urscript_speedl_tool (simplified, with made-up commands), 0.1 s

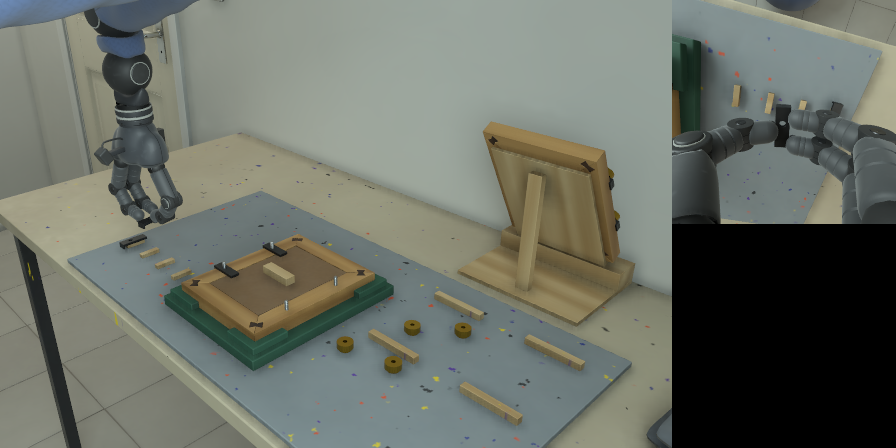R -334 518 1084, 1 100 1, -80 0 60, 9, tips 0 -18 159, 15 13 160, -15 13 160. Base. Camera 614, -1 44 90, 100 1 0

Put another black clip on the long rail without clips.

speedl(in_tool([0.057, -0.251, -0.030, -0.01, -0.02, -1.05]), a=5)
rq_move(255)
set_thumb([0.000, 0.000, 0.000])
set_index([0.000, 0.000, 0.000])
set_middle([0.000, 0.000, 0.000])
set_base([0.000, 0.000, 0.00])
